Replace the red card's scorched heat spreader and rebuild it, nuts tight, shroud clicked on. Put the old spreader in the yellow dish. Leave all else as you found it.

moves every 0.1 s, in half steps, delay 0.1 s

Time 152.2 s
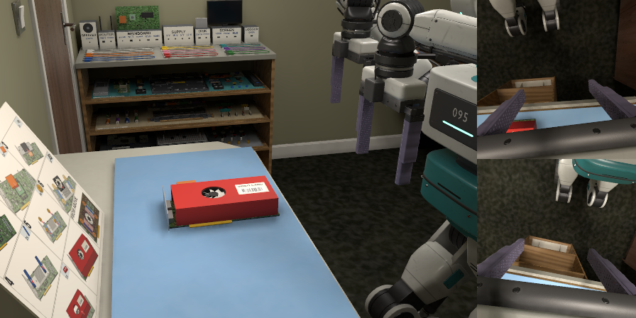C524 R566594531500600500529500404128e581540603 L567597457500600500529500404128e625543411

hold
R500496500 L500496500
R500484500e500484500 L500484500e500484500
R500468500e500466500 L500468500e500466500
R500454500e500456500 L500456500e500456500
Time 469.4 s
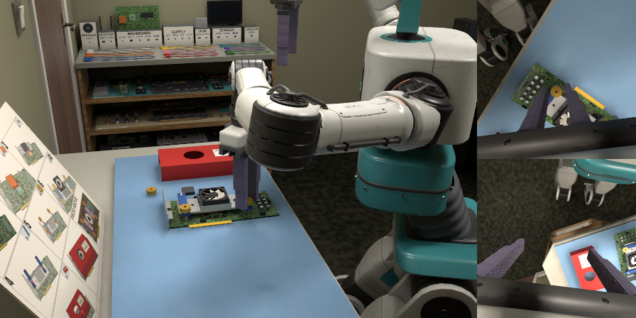C524 R531569558500600500474500403128e581515612 L505624470500600500466500406032e515555396

L500500500500386500500
L500500500500386500500e502490499
L500500500500386500500
L500498500500386500500
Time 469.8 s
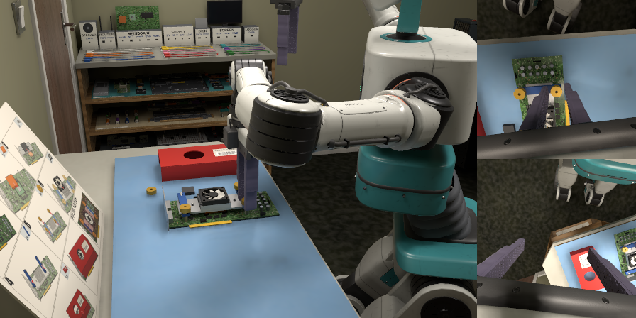C524 R531569558500600500474500403128e581515612 L505624470500600500550500413032e515554396

L500500500500386500500e502492499
L500500500501386502500
L500500500501386502500
L500500500500386500500e502492499
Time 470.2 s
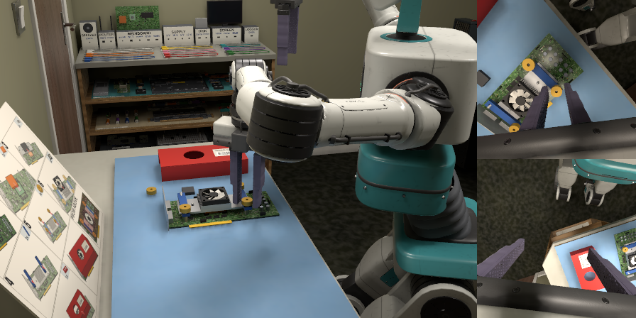C524 R531569558500600500474500403128e581515612 L505624470500600500598500483032e515553396

L500500500500386500500
L500500500500386500500
L500500500502386499500e504492499
L500500500500386500500
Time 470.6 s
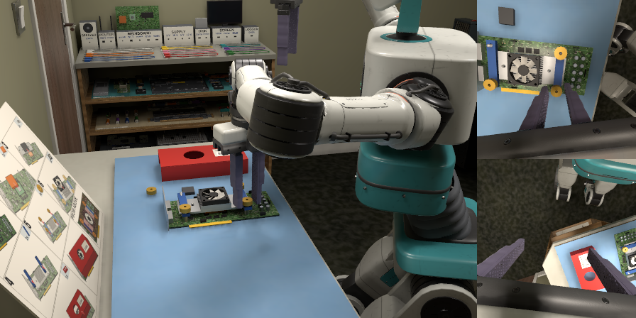C524 R531569558500600500474500403128e581515612 L505624470500600500577500564032e516551396

L500500500500394500480
L500500500500434500500
hold
hold
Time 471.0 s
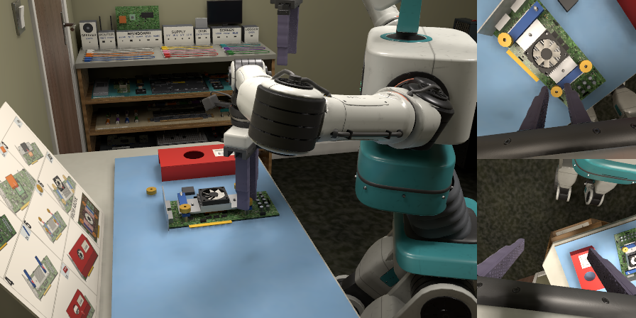C524 R531569558500600500474500403128e581515612 L505624470500600500535500594031e516550396

hold
L500500500500500500500
hold
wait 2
L500500500500548500500
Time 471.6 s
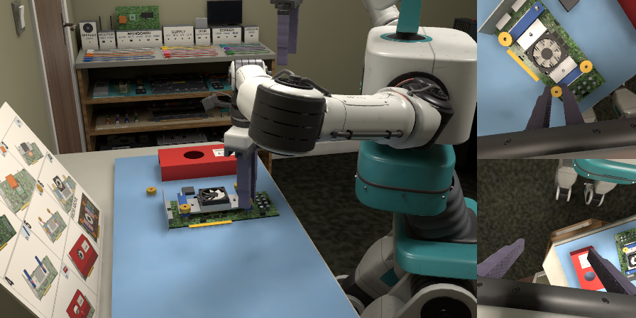C524 R531569558500600500474500403128e581515612 L505624470500600500535500594020e516550396

L500500500500596500500e499504498
L500500500500612500500
L500500500500614500500
L500500500500614500500e500500500
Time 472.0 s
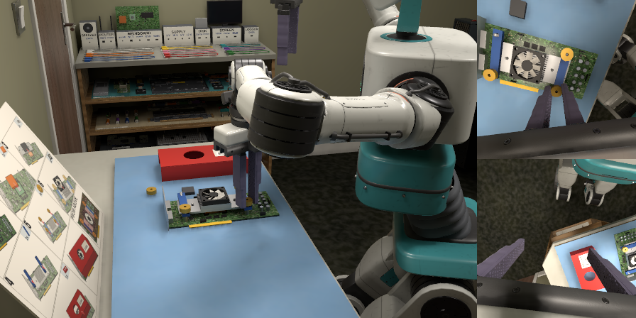C524 R531569558500600500474500403128e581515612 L505624470500600500592500540020e515552396

L500500500500614500500
L500500500500614500500
L500500500500614500500
L500502500500614500500e499504498
